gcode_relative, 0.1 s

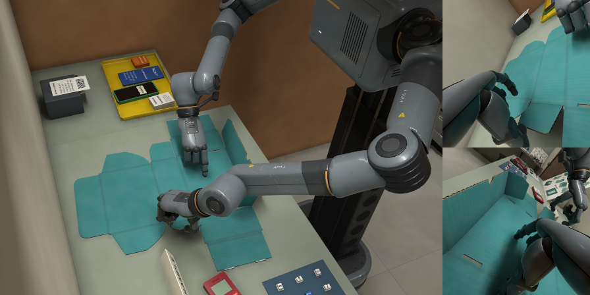R 473 -71 16, 1 2 -100, 20 98 2, 67, tips 17 -13 121, 28 99 125, 6 43 75, -13 40 67. L 619 137 55, 15 -4 -99, -57 81 -12, 36, tips 16 -10 113, 27 -82 114, 6 -44 75, -13 -40 67. Base. Camera 838 773 979, -33 -63 -70, -91 42 5

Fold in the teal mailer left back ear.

T1 G91 G1 X0.0 Y0.0 Z0.0 A0.0 B0.0 C0.0 S52.1
T2 G91 G1 X-3.3 Y-8.0 Z4.8 A0.1 B0.1 C-3.9 S32.3
T2 M100 (thumb) 0.8 -0.9 0.0
